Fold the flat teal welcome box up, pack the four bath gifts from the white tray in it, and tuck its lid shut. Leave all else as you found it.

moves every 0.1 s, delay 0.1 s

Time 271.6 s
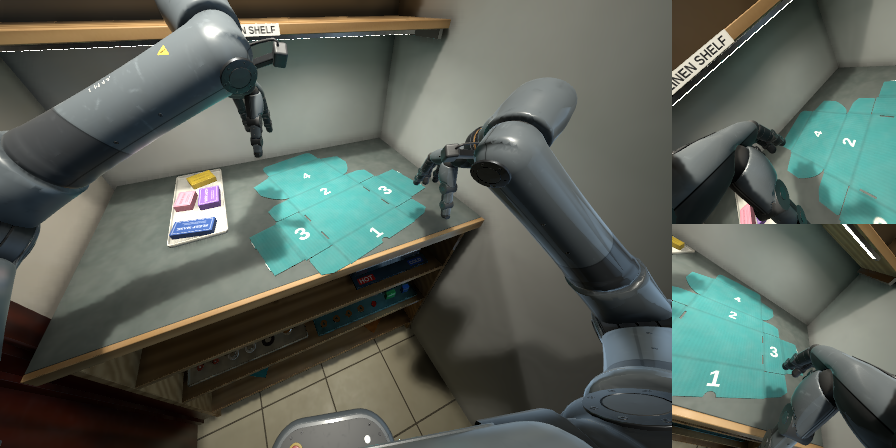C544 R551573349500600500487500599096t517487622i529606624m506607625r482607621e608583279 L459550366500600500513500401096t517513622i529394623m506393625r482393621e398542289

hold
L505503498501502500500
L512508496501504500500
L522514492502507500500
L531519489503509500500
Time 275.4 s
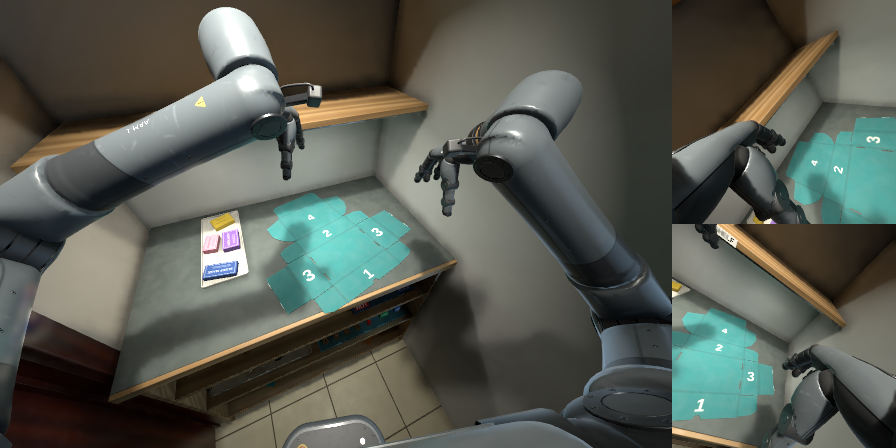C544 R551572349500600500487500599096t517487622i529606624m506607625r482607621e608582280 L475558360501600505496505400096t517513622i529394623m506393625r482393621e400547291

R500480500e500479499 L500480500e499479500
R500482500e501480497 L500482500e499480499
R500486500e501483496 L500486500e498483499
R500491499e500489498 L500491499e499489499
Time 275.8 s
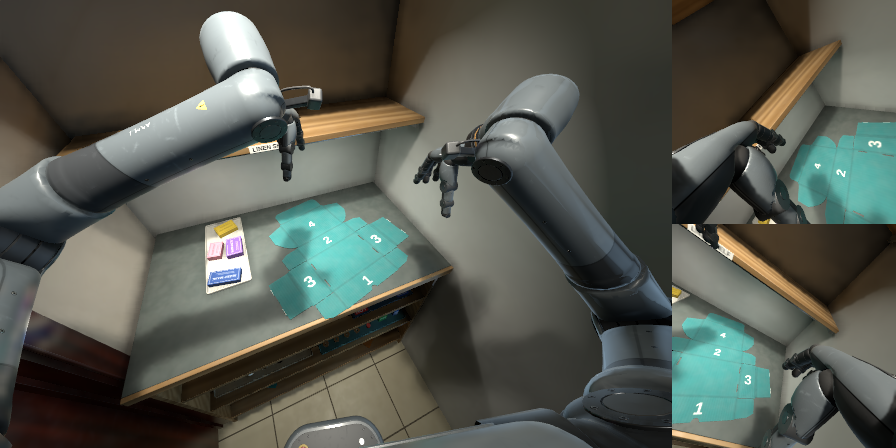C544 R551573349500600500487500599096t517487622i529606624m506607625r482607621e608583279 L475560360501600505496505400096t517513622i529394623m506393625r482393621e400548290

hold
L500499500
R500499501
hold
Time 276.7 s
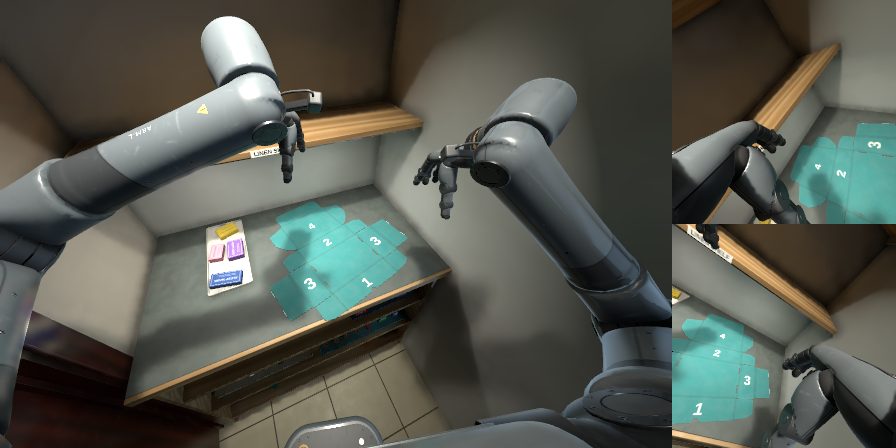C544 R551573349500600500487500599096t517487622i529606624m506607625r482607621e608583279 L475561360501600504495504400096t517513622i529394623m506393625r482393621e400548290

L505517496498506500500e500514500
L506523495497508500500e503522501
L508528493496511500500e502527499
L509532491496513499500e500529496
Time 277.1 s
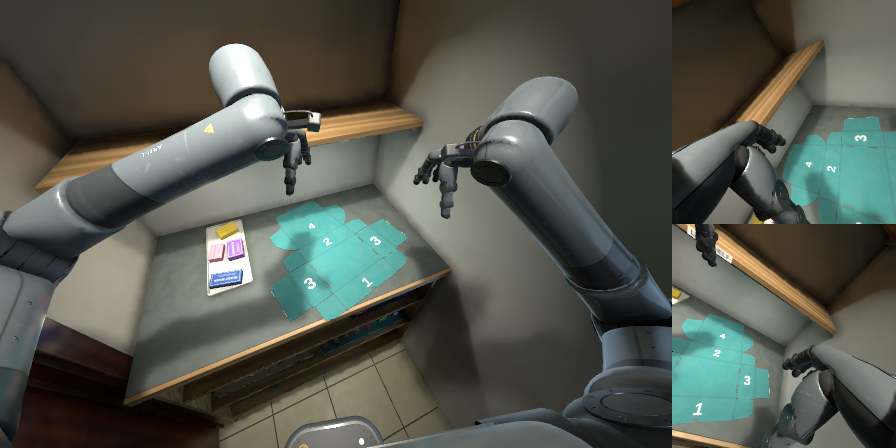C544 R551573349500600501487499599096t517487622i529606623m506607625r482607621e608583279 L477571358501600500482500402096t517513622i529394623m506393625r482393621e400557290

L511537488496514498500e501534494
L512538486496516497500e502538491
L512540483496517497500e503542488
L512541480497517495500e503545483
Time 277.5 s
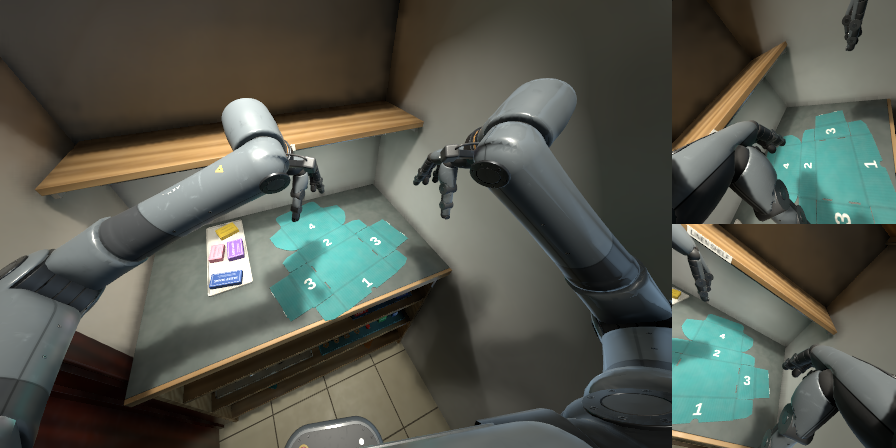C544 R551573349500600500487500599096t517487622i529606624m506607625r482607621e608583279 L483587352504600494460496408096t517513622i529394623m506393625r482393621e401573286

L512541478498517494500e504547478
L512539477500517493500e505547473
L511537476501516491500e507547468
L509535476502515490500e509546463
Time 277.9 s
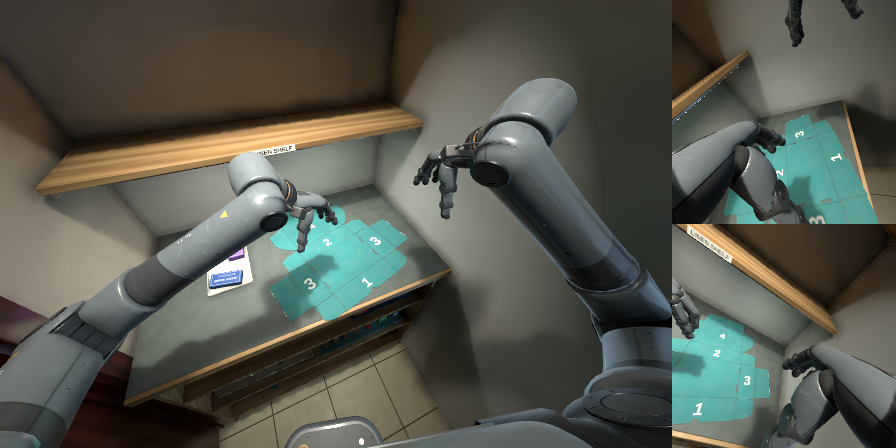C544 R551573349500600500487500599096t517487622i529606624m506607625r482607621e608583279 L488604342513599491438501421096t517513622i529394623m506393625r482393621e403594275

L506533476504513490500e511544459
L504530477505510490500e513541454
L501527478506508490500e515537451
L498525479507506490500e516532448
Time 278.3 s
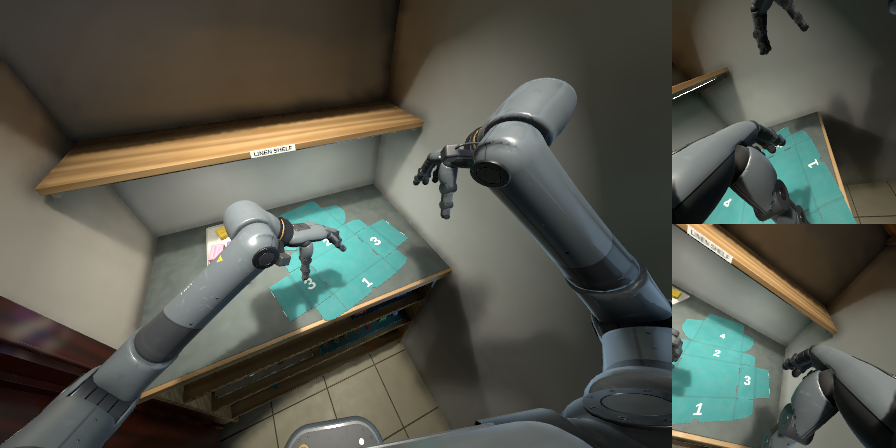C544 R551573349500600500487500599096t517487622i529606623m506607625r482607621e608583279 L490617332527596496428517433096t517513622i529394623m506393625r482393621e408611255

L495523480508503491500e518527446
L492522482509500493500e520521446
L488521483509499495500e521516447
L485520484508497496500e521511449
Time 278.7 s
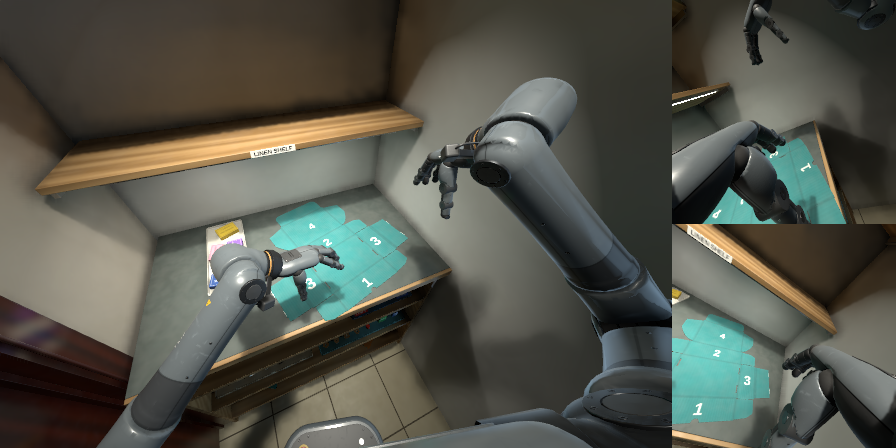C544 R551573349500600500487500599096t517487622i529606623m506607625r482607621e608583279 L487626325538592508430534437096t517513622i529394623m506393625r482393621e417621232

L483519485508496497500e521506451
L482518486508495499500e521502454
L481517486507494501500e521499459
L480515486505494502500e519497463
